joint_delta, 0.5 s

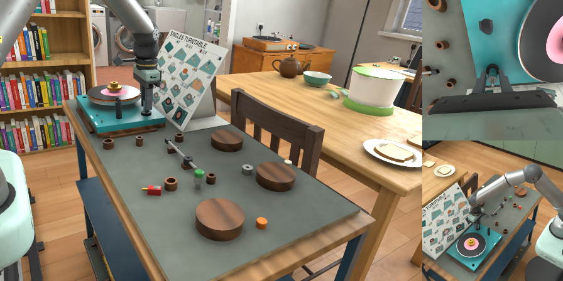R joints -32 36 1 92 -1 52 33, 511 303 887, 0 0 -100, 0 100 0, 28. Torso joints 468. Base. Camera 155 -609 1249, 51 74 -44, 85 -53 8

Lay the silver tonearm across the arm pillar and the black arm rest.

R501456496481504563513500 B500500500
